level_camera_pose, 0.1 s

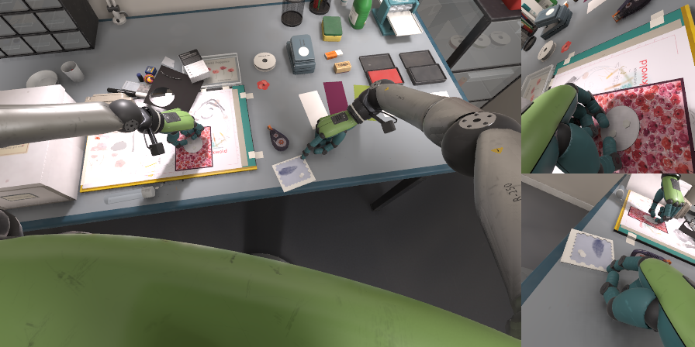R 184 694 369, -14 94 -32, -98 -17 -9, 0, tips 32 78 94, 29 110 121, 6 40 64, -10 38 59, -22 37 55. L -212 682 402, 0 100 0, -81 0 -59, 4, tips 17 -33 106, 18 -61 108, 6 -43 74, -10 -40 66, -22 -39 59. Camera 681, 0 92 40, 100 0 0
R546674342486594468402483491000t500500500i500500500m500500500r500500500l500500500 L447670351500600500419500441004t500500500i500500500m500500500r500500500l500500500

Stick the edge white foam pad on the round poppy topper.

R546675342488594469402485491000i497491503l501500501
